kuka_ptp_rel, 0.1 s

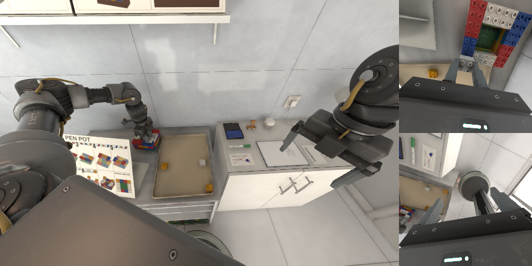R joints 135 24 -103 128 -68 36 -133, 381 -145 404, 0 0 -100, -51 -86 0, 110. L joints 90 63 -108 94 -72 -1 43, 471 497 108, 0 0 -100, 98 22 0, 30. Torso joints 752. Base. Camera 124 32 687, 63 27 -73, 39 -92 0

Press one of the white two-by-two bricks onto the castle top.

R: PTP_REL {A1 -0.02, A2 -0.01, A3 -0.03, A4 -0.05, A5 -0.01, A6 -0.01, A7 -0.06}
L: PTP_REL {A1 -0.34, A2 -0.60, A3 -0.16, A4 -0.77, A5 -0.05, A6 -0.01, A7 0.16}
L: GRIP(19.4)
